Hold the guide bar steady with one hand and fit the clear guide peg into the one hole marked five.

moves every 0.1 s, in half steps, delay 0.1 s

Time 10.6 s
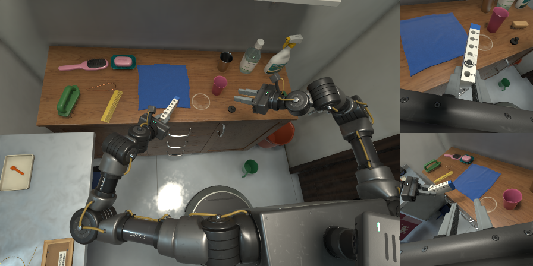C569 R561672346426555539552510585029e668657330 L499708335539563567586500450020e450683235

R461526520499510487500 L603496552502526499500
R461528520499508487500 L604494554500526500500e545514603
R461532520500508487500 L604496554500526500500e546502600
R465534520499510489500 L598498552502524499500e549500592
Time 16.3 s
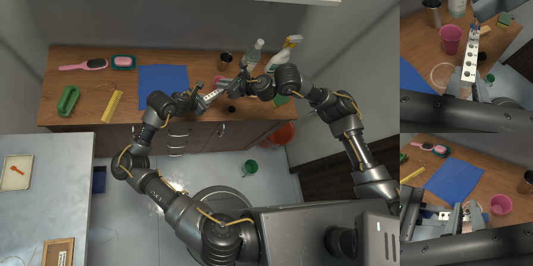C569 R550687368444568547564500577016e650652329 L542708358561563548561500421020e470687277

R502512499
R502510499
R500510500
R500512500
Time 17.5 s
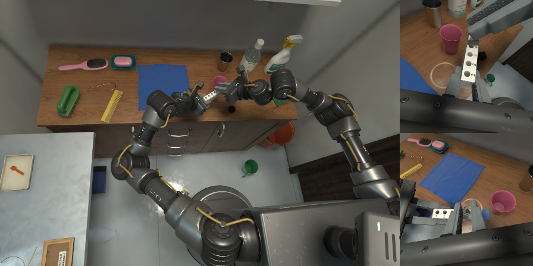C569 R550695368444568547564500577016e650657329 L542708358561563548562500421020e470687277

R502512499
R500510500
R500506500
R500504500
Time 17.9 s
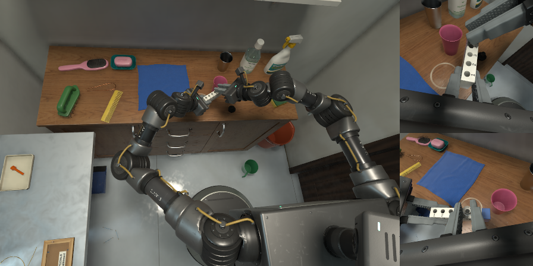C569 R550697368444568547564500577016e651658329 L542708358561563548562500421020e470687277

hold
hold
hold
R500500500501500497514
hold
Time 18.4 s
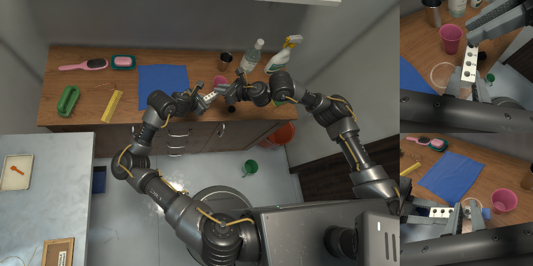C569 R550698368444568547564500577016e651659329 L542708358561564548562500421020e470687277

R500500500500500500500
hold
R503494497
R506482493
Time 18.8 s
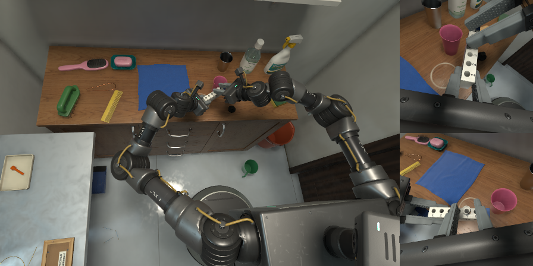C569 R550698368444568547564499577030e651658329 L542708358561563548561500421020e470687277

R511468491
R519454483
R527446477 L493498494499498498500
R531440472 L478498486499494498500
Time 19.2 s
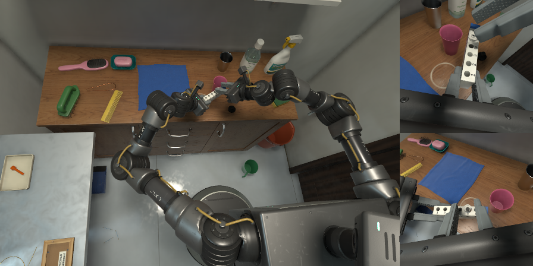C569 R552692366444568547564499577030e652655330 L542708358561563548561500421020e470687277

R535440471 L453498475500488500500
R536440468e527446505 L427498461502482499500
R535446466e530432504 L410498451502478499500
R534450469e533428500 L403498445500476500500
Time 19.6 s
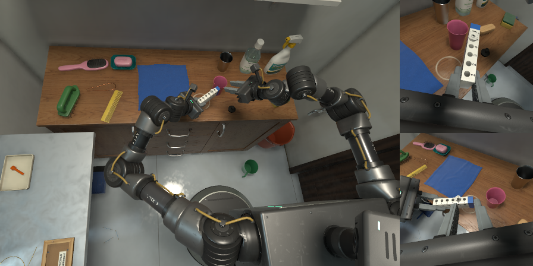C569 R559681361444568548564499577030e657647331 L533708353557563552567500426020e464686269

R530460475e528438498 L398498445500474500500
R523474483e521454497 L397500444500474500500
R513484490 L395500444500474500500
L396500446500474500500
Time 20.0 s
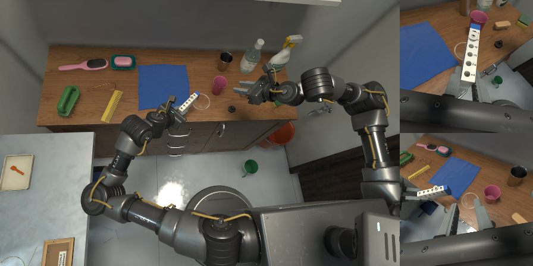C569 R565672355444568548564499577030e663635331 L513708342547563562580500439020e452681247

L399502447500474500500
L404502449500474500500e466380406
L408502452500476500500e469320428
L410502453502478499500e490290467
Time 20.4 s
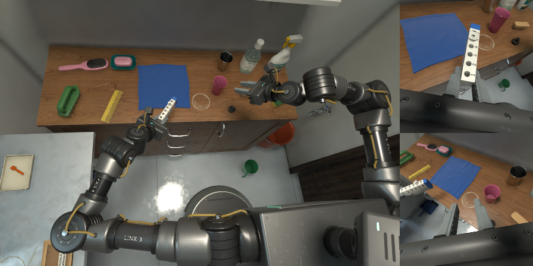C569 R565672355444568547564499577030e663634330 L492708331535563569589500455020e444664226

L409502454502476499500
L402502450500474500500
L398502450500472500500
L395504449502472499500
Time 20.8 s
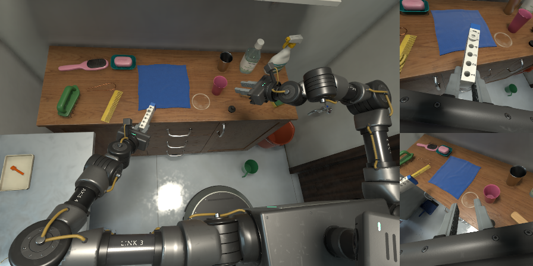C569 R566672355444568547564499577030e663634330 L476709323525563573595499468020e444628221

L397506448502474499500
L397508448501474502500
L401510451501474502500
L401512451500472500500
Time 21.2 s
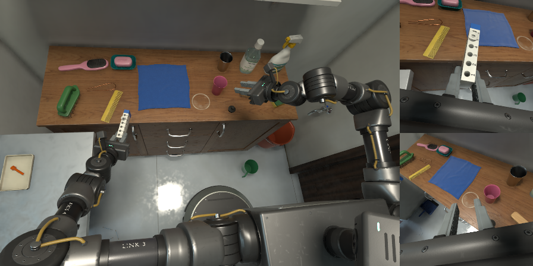C569 R565672355444568547564499577030e663634330 L455710313511563577599499487020e446618217

L398512450500472500500
L399514452500472500500
L399518452501474502500
L400522453501474502500
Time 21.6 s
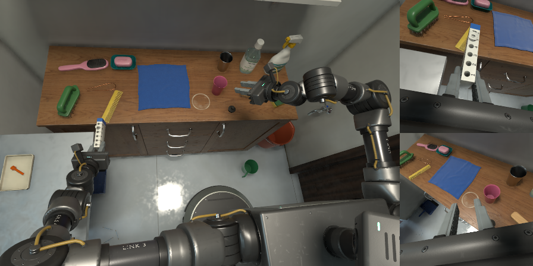C569 R565672355444568547564499577030e663634330 L434713303496563578600499506020e447616214

L400526453501472502500
L402530454500472500500
L408536456500474500500
L419542462500476500500
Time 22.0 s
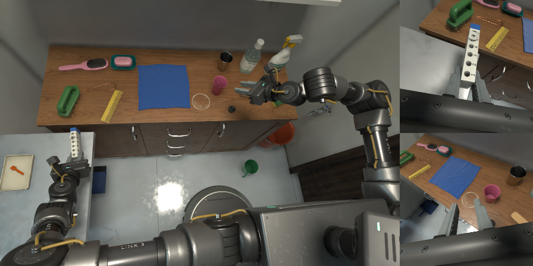C569 R565672355444568547564499577030e663634330 L411718292480563575596499526020e446621213

L433544469501480502500
L452546478501488502500
L469544485
L486534493
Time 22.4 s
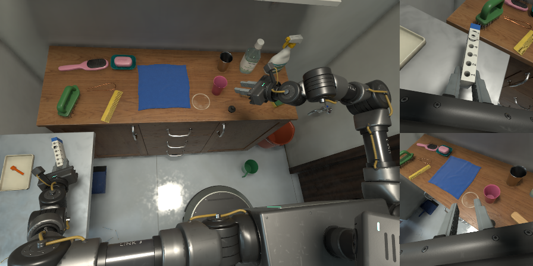C569 R565672355444568547564499577030e663634330 L397727285470563572592499539020e444630214

L495522498
L500510500
L502502499
hold
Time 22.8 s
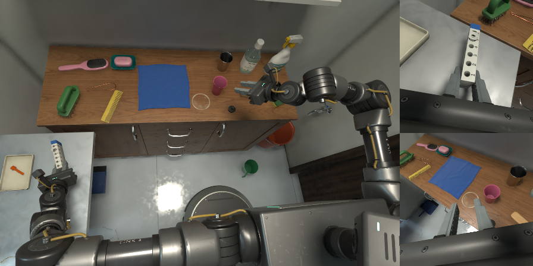C569 R565672355444568547564499577030e663634330 L395733285470563572592500539020e443636215

hold
L500500500500500500540
hold
hold
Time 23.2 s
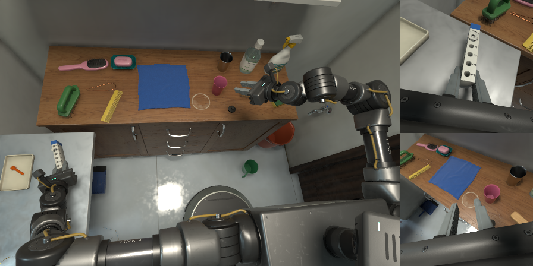C569 R565672355444568547564499577030e663634330 L395733285470563572592500539020e443636215

hold
hold
hold
hold
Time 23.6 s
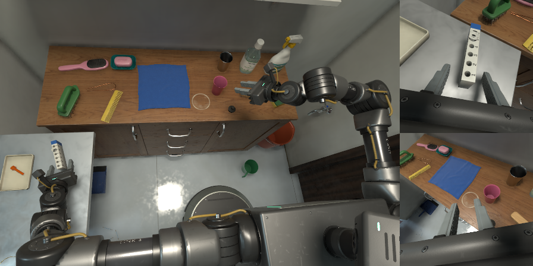C569 R565672355444568547564499577030e663634330 L395733285470563572592500539060e443636215

L505496496
L508488488
L511474475
L514462463
L519452456
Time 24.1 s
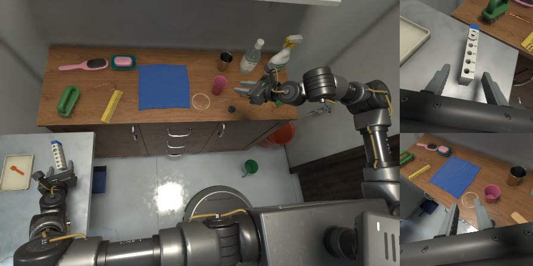C569 R565672355444568547564499577030e663634330 L396731283470563572592500539060e443633214

L520448453
L519446456
L517448461500500500500
L514458472
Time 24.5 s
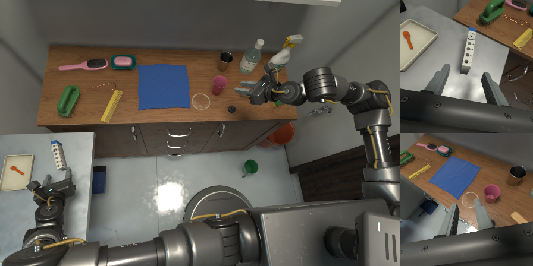C569 R565672355444568547564499577030e663634330 L400720273469563572592500539060e446621212

L509470481
L504484489
hold
hold
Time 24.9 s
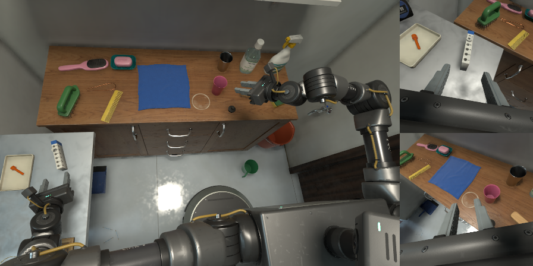C569 R565672355444568547564499577030e663634330 L402714269469563572592500539060e448614211

hold
hold
hold
hold
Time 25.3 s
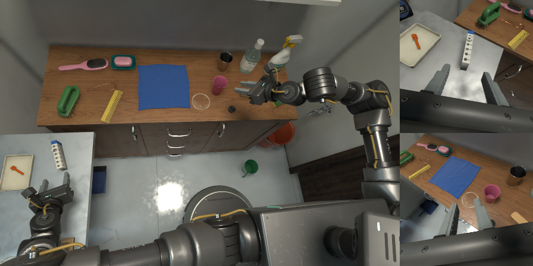C569 R565672355444568547564499577030e663634330 L402714269469563572592500539060e448614211

hold
hold
hold
hold
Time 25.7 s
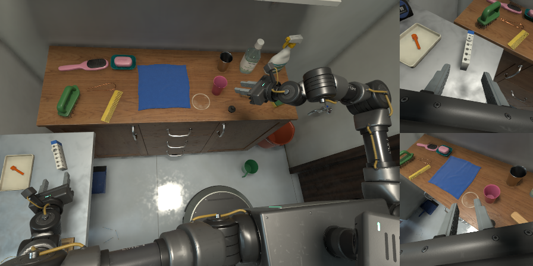C569 R565672355444568547564499577030e663634330 L402714269469563572592500539060e448614211

done
